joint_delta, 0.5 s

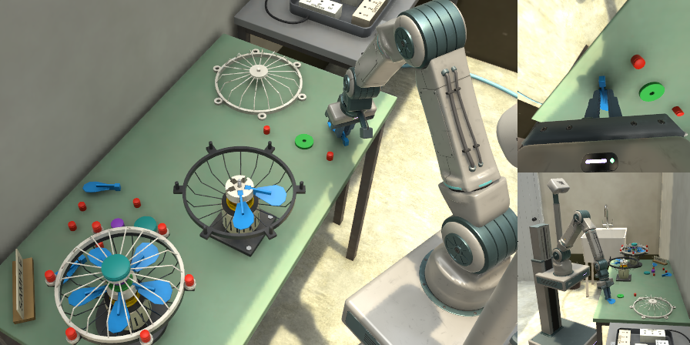R joints 5 33 -10 119 17 14 -11, 539 -119 27, 24 -8 -97, 31 95 0, 13. Torso joints 481. Base. Camera -208 715 1199, 51 -38 -77, -61 -80 0

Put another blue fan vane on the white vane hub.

R500501500500500500500495 B500500500
